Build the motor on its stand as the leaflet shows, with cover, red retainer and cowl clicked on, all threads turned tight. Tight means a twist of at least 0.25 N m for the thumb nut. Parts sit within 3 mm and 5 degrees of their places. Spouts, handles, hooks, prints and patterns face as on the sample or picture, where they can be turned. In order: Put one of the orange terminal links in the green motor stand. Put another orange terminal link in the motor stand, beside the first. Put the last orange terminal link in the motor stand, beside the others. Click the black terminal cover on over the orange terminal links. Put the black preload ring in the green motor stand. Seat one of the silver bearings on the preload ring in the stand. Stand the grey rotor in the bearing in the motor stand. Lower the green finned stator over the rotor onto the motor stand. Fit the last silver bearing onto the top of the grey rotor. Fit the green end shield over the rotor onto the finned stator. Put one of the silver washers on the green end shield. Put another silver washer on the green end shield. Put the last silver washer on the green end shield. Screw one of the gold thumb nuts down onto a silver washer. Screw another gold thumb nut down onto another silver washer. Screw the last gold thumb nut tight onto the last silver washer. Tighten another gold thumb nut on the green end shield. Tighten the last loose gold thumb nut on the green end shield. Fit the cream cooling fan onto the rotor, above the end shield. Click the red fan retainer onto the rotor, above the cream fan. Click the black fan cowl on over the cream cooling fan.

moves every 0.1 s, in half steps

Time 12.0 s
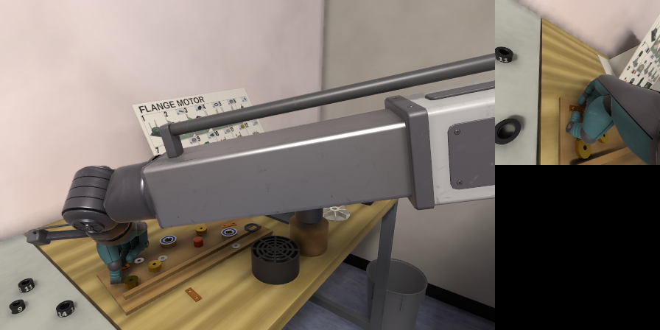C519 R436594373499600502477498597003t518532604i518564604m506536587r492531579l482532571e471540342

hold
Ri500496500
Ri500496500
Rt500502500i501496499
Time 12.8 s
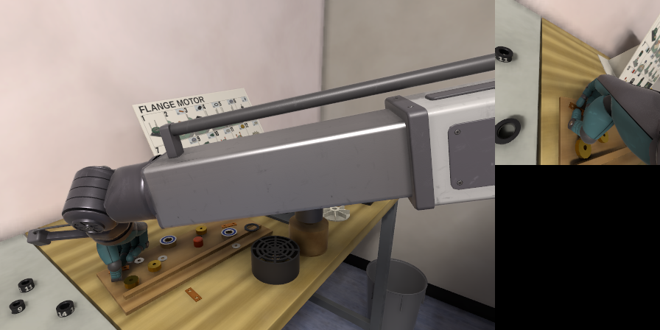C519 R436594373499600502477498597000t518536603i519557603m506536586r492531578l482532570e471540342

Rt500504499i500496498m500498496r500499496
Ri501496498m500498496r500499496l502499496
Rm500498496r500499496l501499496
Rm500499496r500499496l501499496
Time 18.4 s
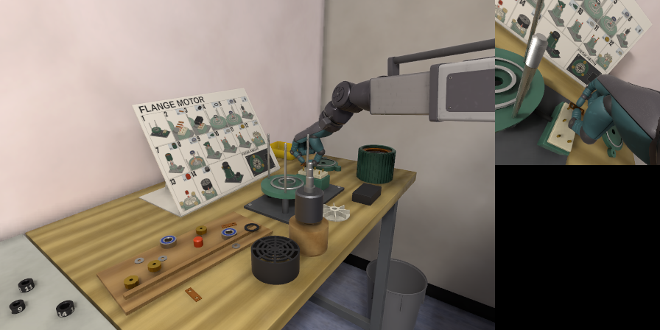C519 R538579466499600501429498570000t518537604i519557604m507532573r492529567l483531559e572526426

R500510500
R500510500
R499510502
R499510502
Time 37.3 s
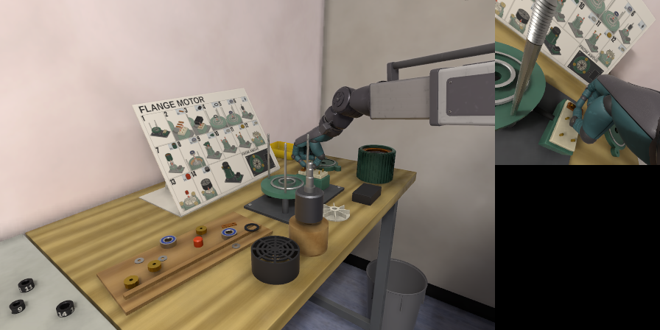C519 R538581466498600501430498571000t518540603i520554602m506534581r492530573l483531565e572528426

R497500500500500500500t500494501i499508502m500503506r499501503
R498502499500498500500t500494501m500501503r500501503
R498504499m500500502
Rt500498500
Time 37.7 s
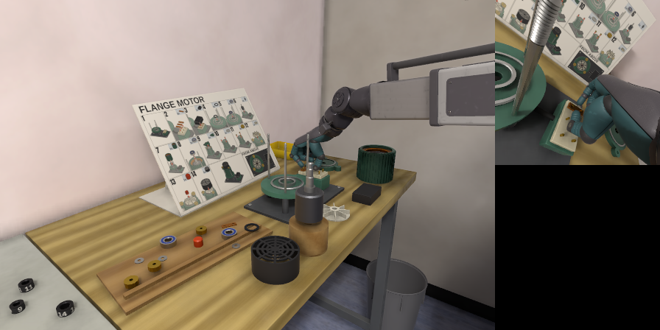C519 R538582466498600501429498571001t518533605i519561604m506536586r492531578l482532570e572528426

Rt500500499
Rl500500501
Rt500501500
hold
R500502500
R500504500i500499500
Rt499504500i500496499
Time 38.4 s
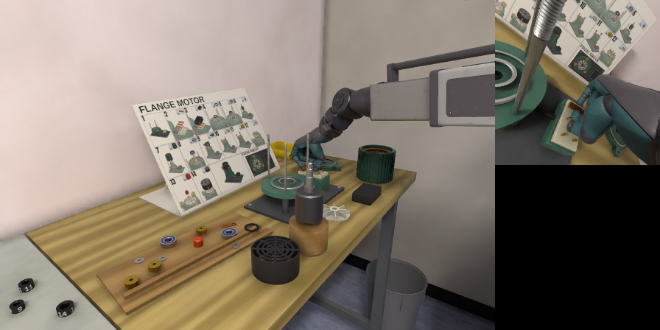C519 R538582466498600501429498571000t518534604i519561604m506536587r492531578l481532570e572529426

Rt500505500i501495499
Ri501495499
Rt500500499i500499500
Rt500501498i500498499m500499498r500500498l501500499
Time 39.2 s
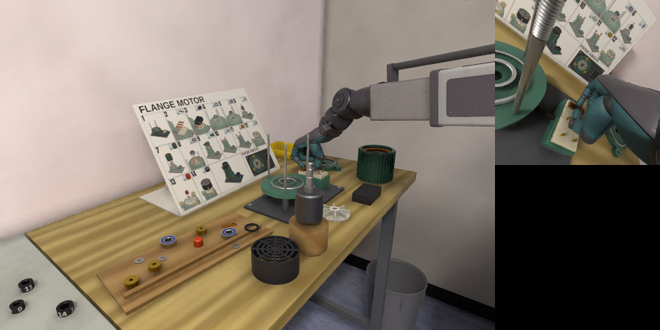C519 R538582466498600501429498571000t518537604i520557603m506534582r492530574l483531565e572529426

Rm500498496r500499496l501499496
Rm500499496r500499496l501500497
R499498502m500499496r500499496l501500498
R499490502m500500497r500499496l501501498
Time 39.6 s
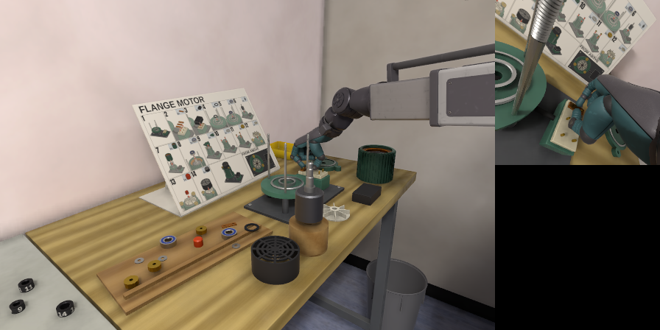C519 R538582466498600501429498571000t518537604i520557604m507532577r492529569l483530561e572529426

R499484502t500503498m500500497r500500496
R498484499
R498490499m500500497l500500499
R499494502
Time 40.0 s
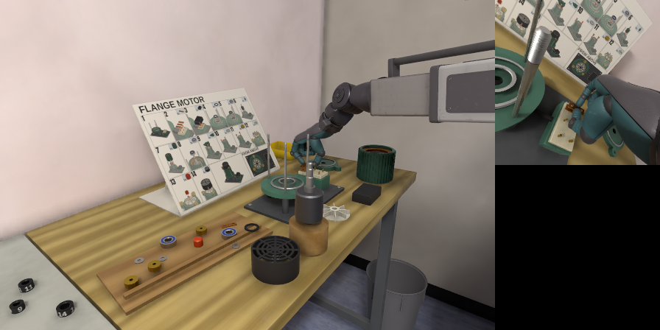C519 R538579466498600501429498571000t518537604i520557604m507532574r492529567l483531559e572526426

Rr499500497
hold
hold
R506500495
R515500486500498500500
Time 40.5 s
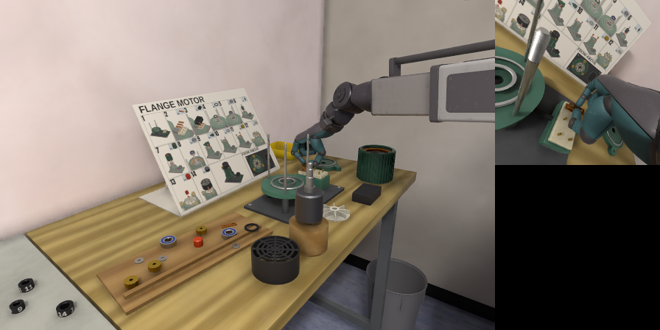C519 R539579465498600501429498571000t518537604i520557604m507532573r492529566l483530558e572526426

R520500483
R522500484500498500500
R517500488
hold
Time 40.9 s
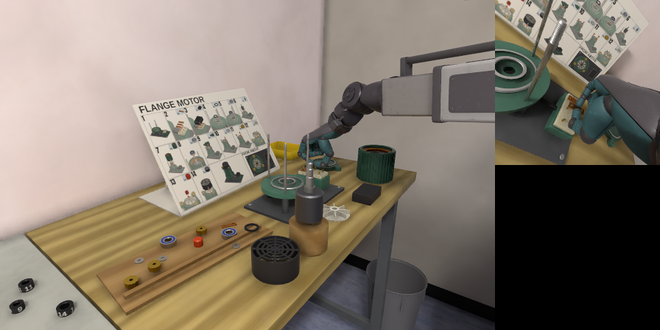C519 R543579462498600502428498570000t518537604i520557604m507532573r492529566l483530558e577526422

hold
hold
hold
R497502500498498499500
R497506500
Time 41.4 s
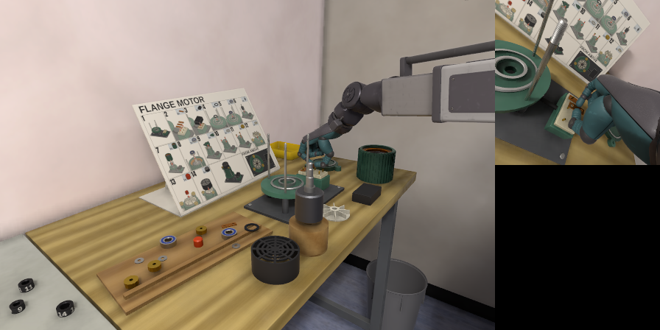C519 R543579462499600501428498569000t518537604i520557604m507532573r492529566l483530558e577526422

R497508500500498500500
R499510502
R499510502
R499510502
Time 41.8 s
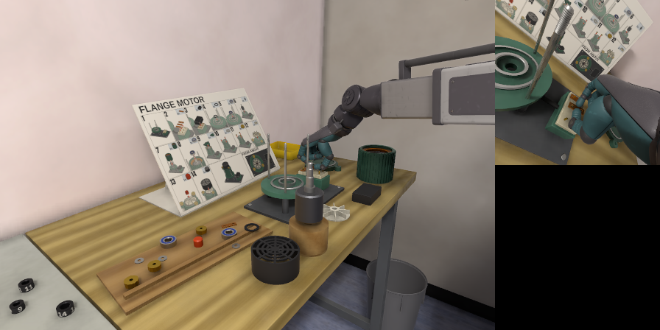C519 R543581462499600501428498569000t518537604i520557604m507532573r492529566l483530558e577527423

R500510500
R499500502
hold
hold
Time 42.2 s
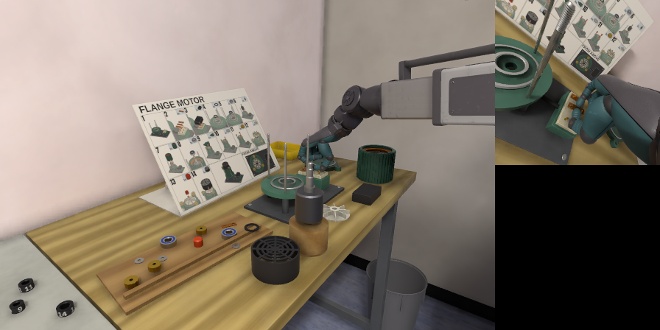C519 R543581462499600501428498569000t518537604i520557604m507532573r492529566l483530558e577528423

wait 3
Rt500503498
Rt500501499i500498499r500500499
Rt500499500i500501500r500500499l500500499
Rr499500500l499500500
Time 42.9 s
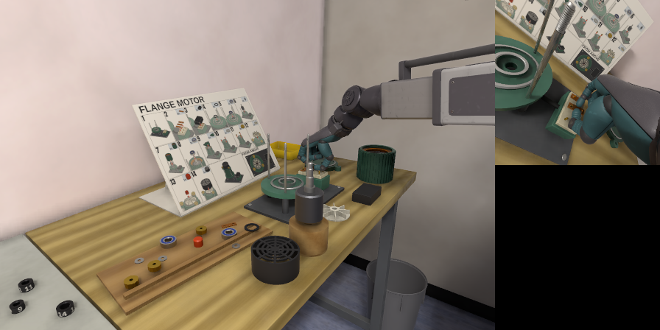C519 R543581462499600501428498569000t518537604i520557604m507532573r492529566l483530558e577528423

Rt500499500r499500500l500500501
Rt500498500i500502501m500500502r500500502l501500502
Rt500497500i499504501m500502507r500500505l501500502
Rt500498500m500503509r500500505l500501509
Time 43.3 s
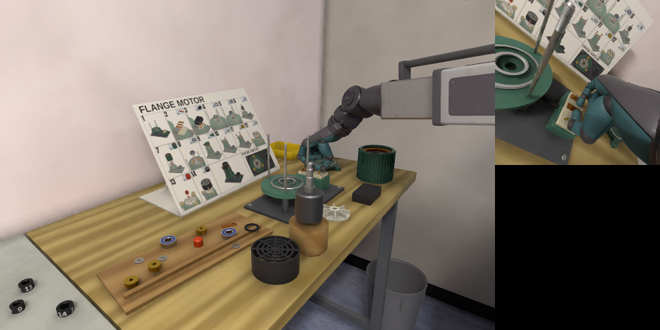C519 R543581462499600501428498569000t518534604i519559604m507533576r492529568l482530559e576528423

Rm500503509r500500505l500501508
Rm500501503r500502505l500501505
Rm500501503r500502505l500501502
Rm500501503r500501502l500501502
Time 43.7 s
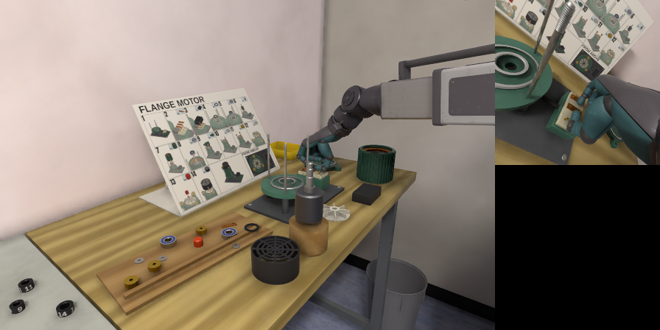C519 R543581462499600501428498569000t518534604i519562605m507535584r492530576l482531567e576528423

Rr500501502l500501504
Rm500501502
R500494500
R500482500
R500462500
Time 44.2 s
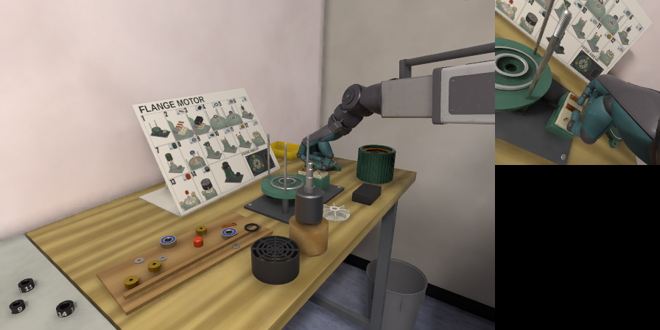C519 R543580462499600501428498569000t518534604i519562605m507536586r492531578l482532570e577526423

R499440502
R499424502
R499416502
R494416498
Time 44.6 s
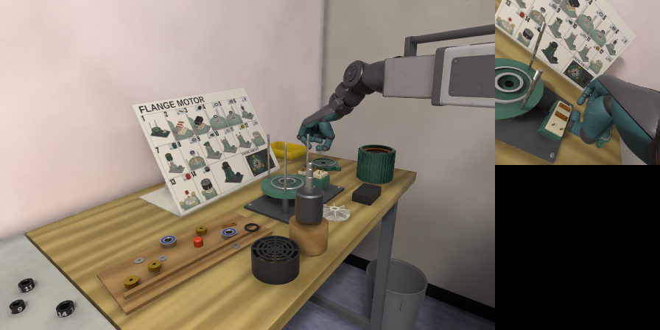C519 R543564462499600501428498569000t518534604i519562605m507536586r492531578l482532570e577514422

R486422495
R468434486498502499500
R444450475497504498500
R421464463497504498500
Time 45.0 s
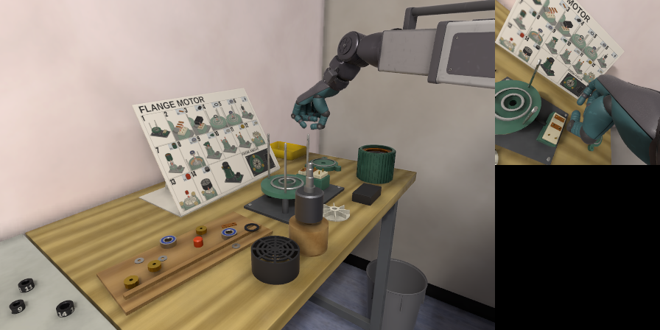C519 R537550459499600500429499570000t518534604i519562605m507536586r492531578l482532570e571502420

R405472456497504498500
R401476452495506496500
R401478452495506496500
R407488450495506496500
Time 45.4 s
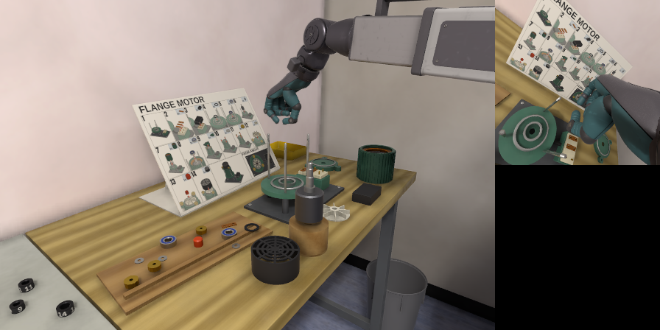C519 R516544449502600498432503573000t518534604i519562605m507536586r492531578l482532570e552496413

R418506446495504496500
R430528440497504498500
R445552433497506498500
R456568429495506496500
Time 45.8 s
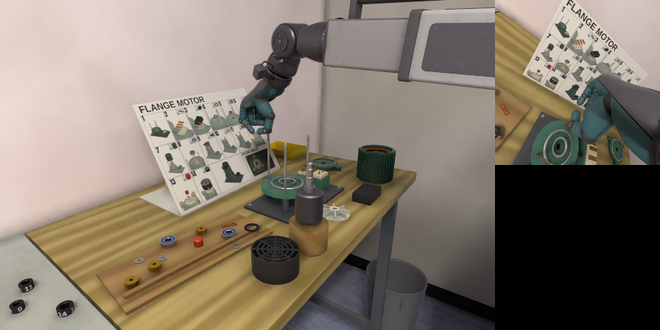C519 R502550436505600495435507575000t518534604i519562605m507536586r492531578l482532570e538500402

R460572427495504496500
R460574427495504496500
R460574427495506496500
R460572430496506499500
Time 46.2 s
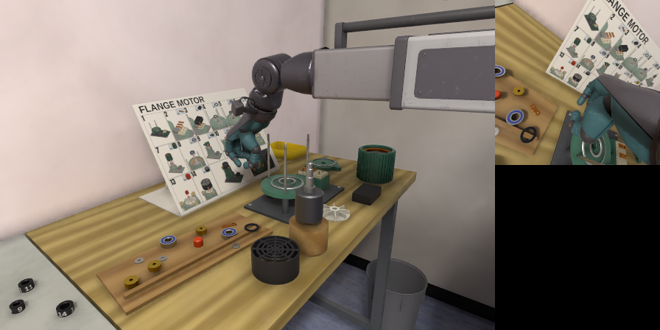C519 R493565420507599492438511578000t518534604i519562605m507536586r492531578l482532570e530512389

R461568433496504499500
R470556447497504498500
R479538464
R489520482
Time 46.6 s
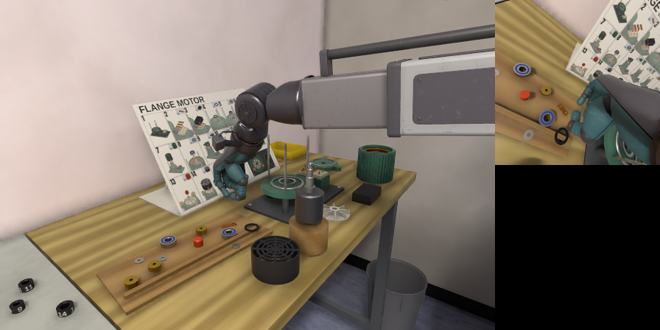C519 R487577408508599490440513579000t518534604i519562605m507536586r492531578l482532570e523521380

R495508494497500500500
hold
hold
hold
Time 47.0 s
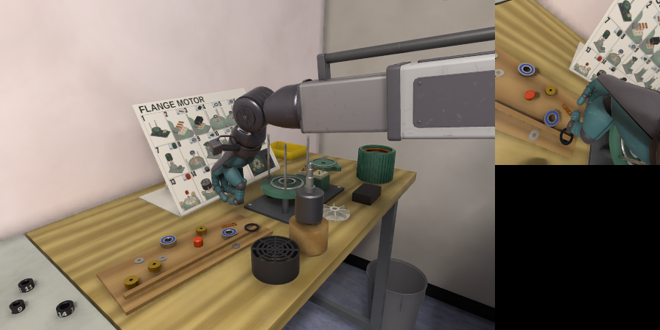C519 R486578407508599489440514579000t518534604i519562605m507536586r492531578l482532570e523522380

hold
hold
R502498504
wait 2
R499504502
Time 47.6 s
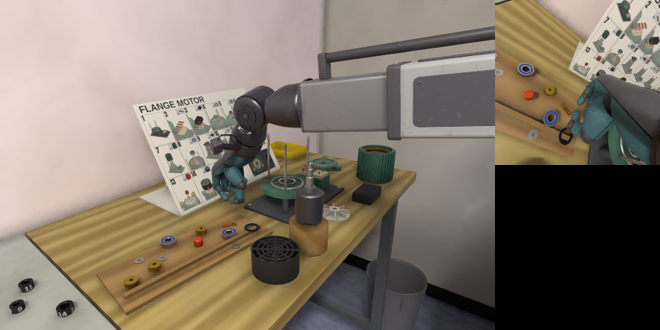C519 R486578407508599489440514579000t518534604i519562605m507536586r492531578l482532570e523522380

R500520503
R502538504
R502556504
R501562506
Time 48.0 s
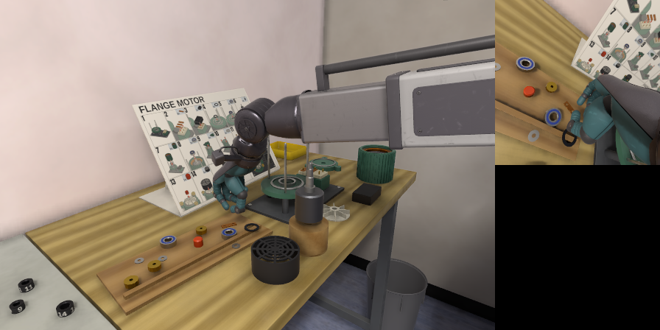C519 R487585408508599489440514579000t518534604i519562605m507536586r492531578l482532570e523528380

R501546506
R500524503
R500510500
hold
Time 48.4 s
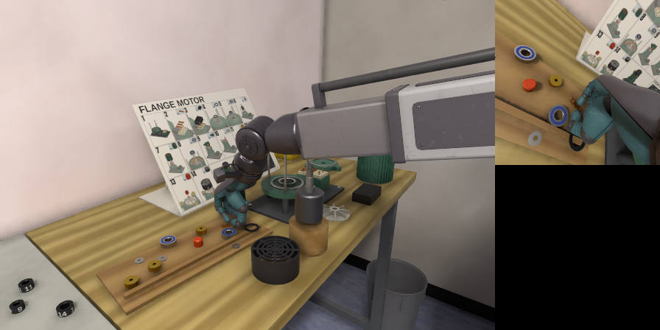C519 R487592408508599489440514579000t518534604i519562605m507536586r492531578l482532570e523533381

hold
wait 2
R500504503
R500508503
R502508501
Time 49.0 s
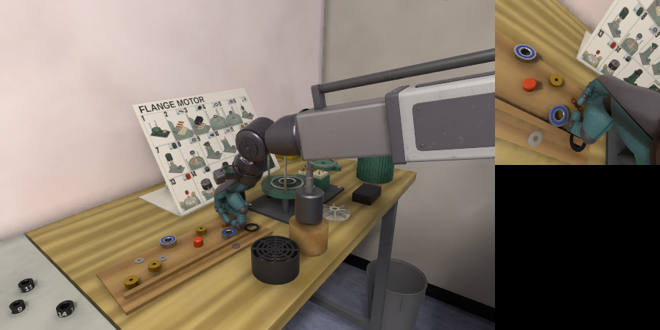C519 R487593408508599489440514579000t518534604i519561604m507536586r492531578l482532570e523534381

R499500502
R499498502i499501501
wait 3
Ri500501500
hold
R502502501
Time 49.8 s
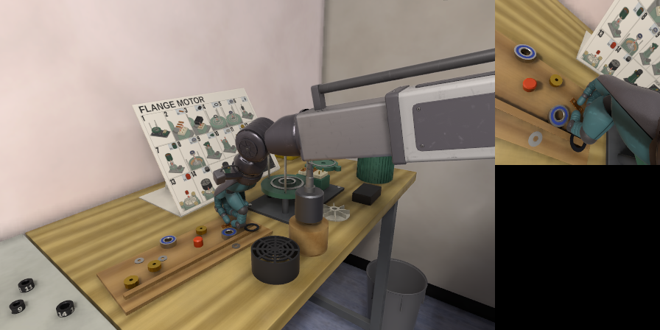C519 R487592408508599489440514579001t518534604i518562605m507536586r492531578l482532570e523534381

R502506501
R498506503
R493506510
R490504513
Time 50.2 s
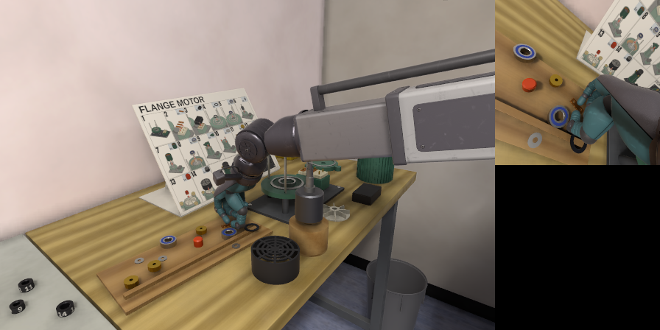C519 R486593409508599489440514579000t518534604i519560603m507536586r492531578l482532570e522535382

R489504514
R489504514
R490504513i499503503
R490504513
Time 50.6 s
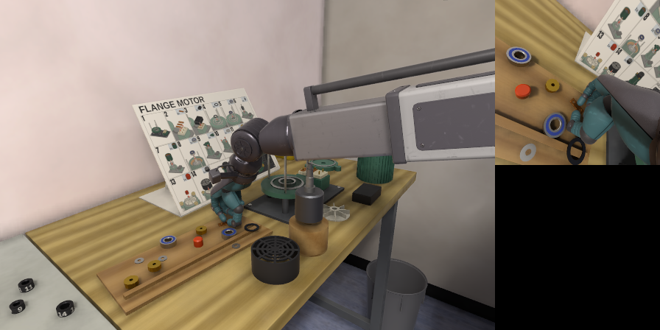C519 R484593411508599489440514579000t518534604i519560603m507536586r492531578l482532570e520535384

R489504514i499504503
R489506514i499505503
R489506514
R492504511i499506504
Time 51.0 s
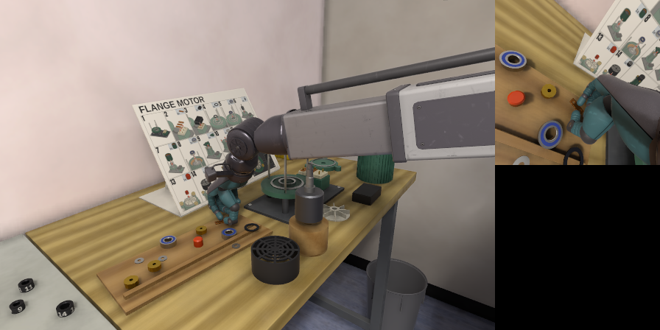C519 R482593413508599489440514579000t518534604i519560603m507536586r492531578l482532570e518535386

Ri498506504
Ri498507504
hold
R499500502500500500500
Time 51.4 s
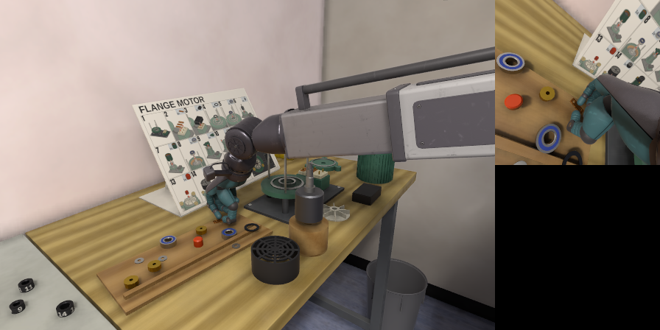C519 R481593414508599489440514579000t518534604i518561604m507536586r492531578l482532570e517535387

R499498502
R500496503
R500488503506504502500
R499476504514508508500
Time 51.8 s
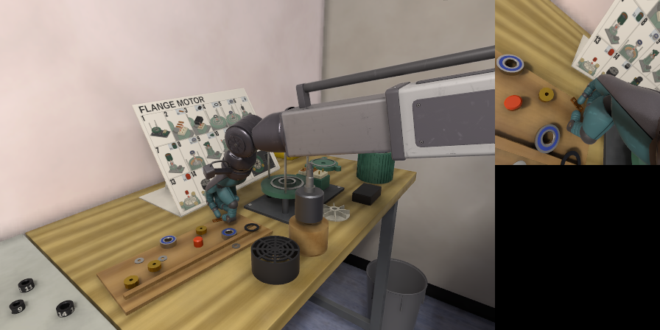C519 R481591414507599491441512580003t518534604i517566607m507536586r492531578l482532570e518534386

R498472503519508512500i501497499
R498476503516508512500i501496498
R498484503511506508500i501496498
Ri500498498
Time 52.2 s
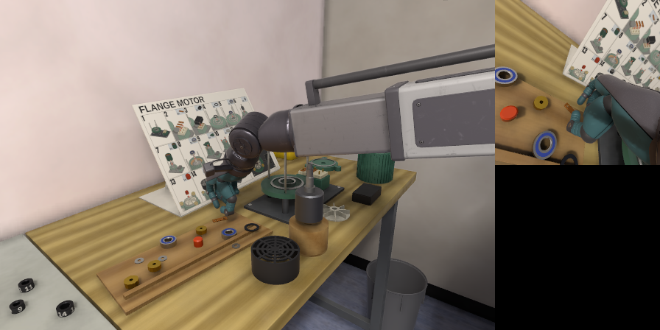C519 R480586415499600502445498584002t518533604i518563606m507536586r492531578l482532570e520532380

hold
hold
R500502503
R499508504500506500500
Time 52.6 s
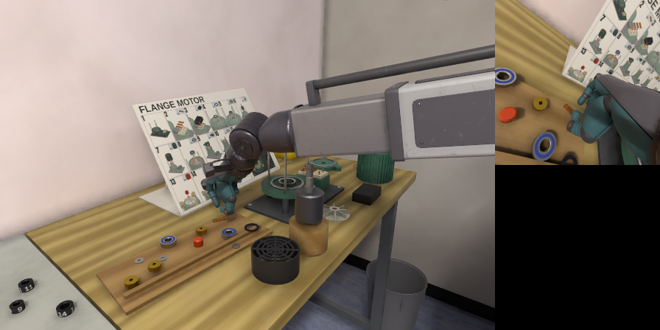C519 R480586415499600502446498584001t518534604i518562604m507536586r492531578l482532570e520532380

R497518508500514500500
R496530509500518500500
R494536511498520499500
R497530508498514499500
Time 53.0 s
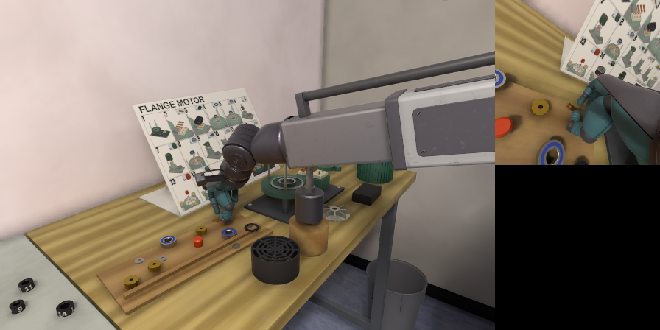C519 R479592417499600502457498590001t518534604i518562604m507536586r492531578l482532570e517537380

R498520503500506500500
R500510500
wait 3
Rt500502501i500497500
Rt500503501i501496499
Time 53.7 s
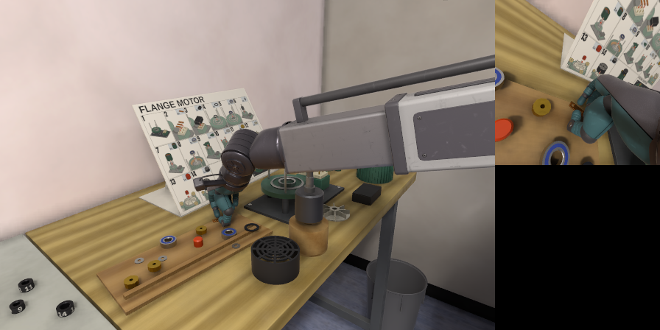C519 R479594417499600502458498591000t518535603i518562604m507536586r492531578l482532570e516539380

Rt500503501i500498500
Rt500503501i500501500
hold
R500502503t500502501
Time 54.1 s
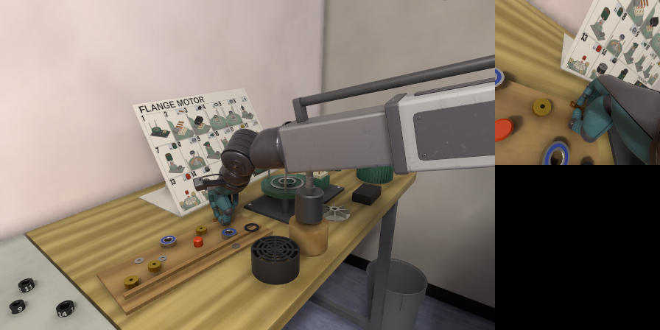C519 R479594417499600502458498591000t517538604i518562605m507536586r492531578l482532570e516539380

hold
Rt500502500
hold
hold
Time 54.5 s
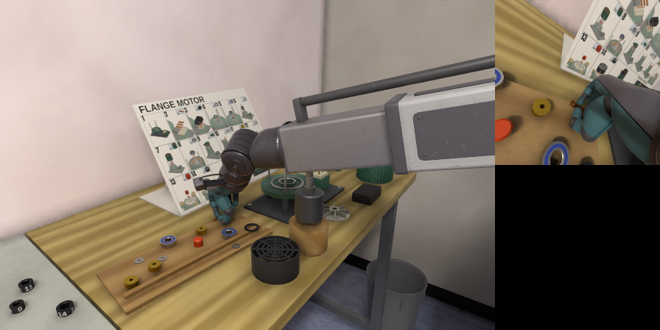C519 R479594417499600502458498591000t517540603i518562605m507536586r492531578l482532570e516539380

R499502502
Rt500499500i500497499m500499499r500500499
Rt501501499i501495498m500498496r500499496l501499497
Rl502499496
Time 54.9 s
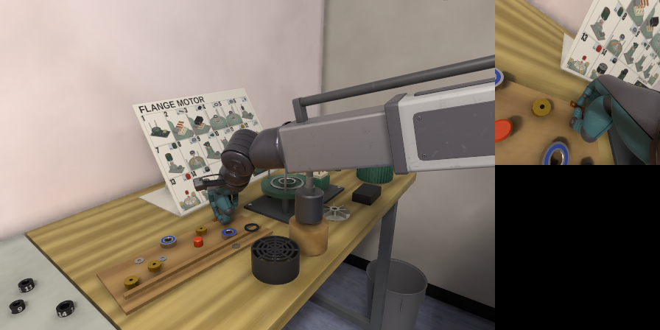C519 R479594417499600502458498591000t517539603i519561604m507535585r492531577l482532569e516539380

Rt501502499m500498496r500499496
R500504500t501503499m500498496r500499496l501499496
Rm500498496r500499496l501499496
Rm500499496r500499496l501500496
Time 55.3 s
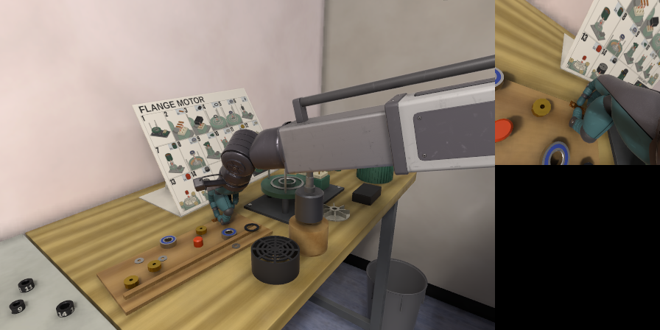C519 R479594417499600502458498591000t517540603i519560604m507533580r492530572l483530563e516539380

R500502503m500499496r500499496
Rm500499496r500499496l501500498
hold
Rt500503498m500500497r500500497l500501499
hold
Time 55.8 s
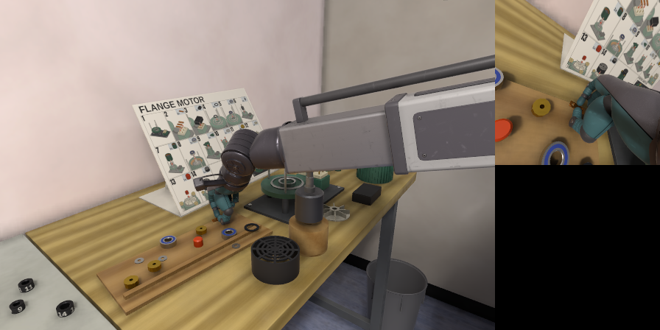C519 R479594417499600502458498591000t518540603i519560604m507532575r492529568l484530560e516539380

R499500502
R499496502m500501499r500500497
R502488504
R504476511l501500500
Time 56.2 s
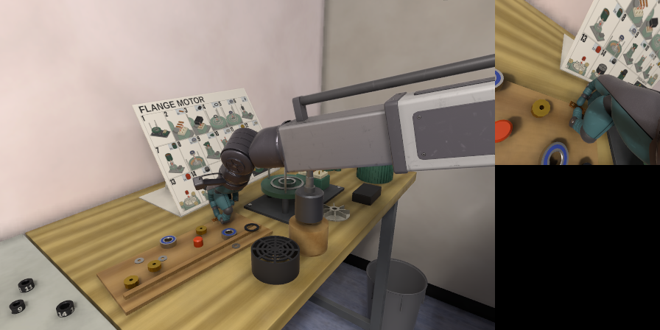C519 R479593417499600502458498591000t517540603i519560604m507533573r492529566l483531559e516538380

R512460527500498500500
R521444546500494500500
R530432563500492500500r499501498
R535426574500490500500
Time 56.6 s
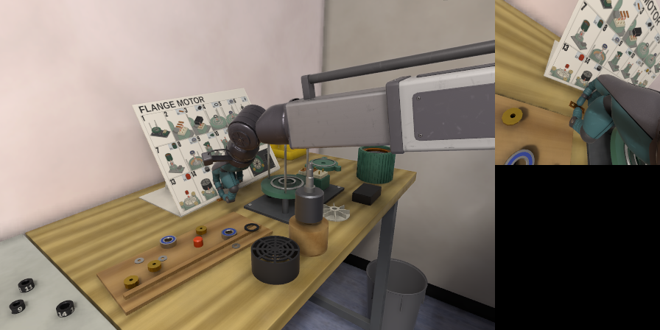C519 R483582426499600502455498589000t517540603i519560604m507533573r492529566l483531558e520529388

R537422578500490500500
R537422578500490500500
R535422577500492500500
R534422578500492500500
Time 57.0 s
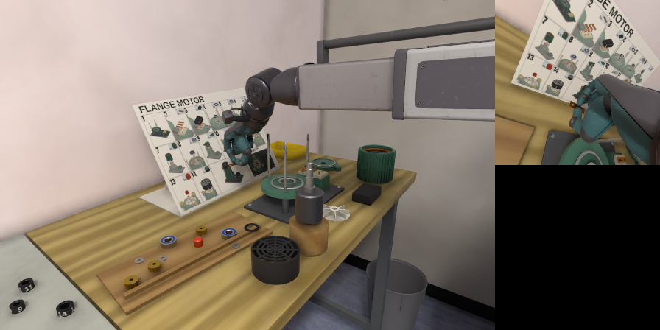C519 R491565442499600502449498586000t517540603i519560604m507533573r492529566l483531558e528515403

R537424578500490500500
R538428576500490500500
R546444565500492500500
R558472546500492500500
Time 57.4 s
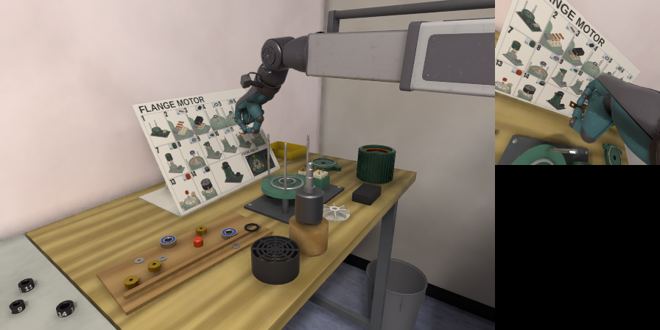C519 R499550457499600501443499582000t517540603i519560604m507533573r492529566l483531558e535502417

R574506525500490500500
R587536508502490501500
R595554497502492501500
R599562492500492500500
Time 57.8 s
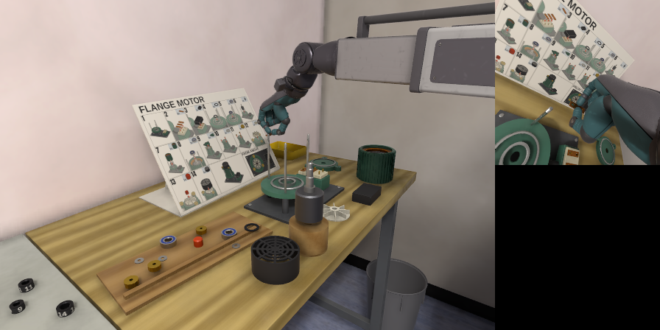C519 R517556460498600502437498578000t517540603i519560604m507533573r492529566l483531558e552507419

R598560494500490497500
R598560494500490497500
R593560493500492500500
R588558494500492500500
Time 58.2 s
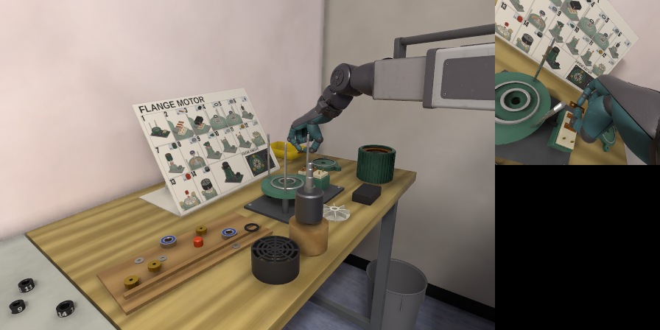C519 R537569458498600502432498573000t517540603i519560604m507533573r492529566l483531558e571518418

R568548496498494499500
R544534498498496499500
R520520500
R507508500
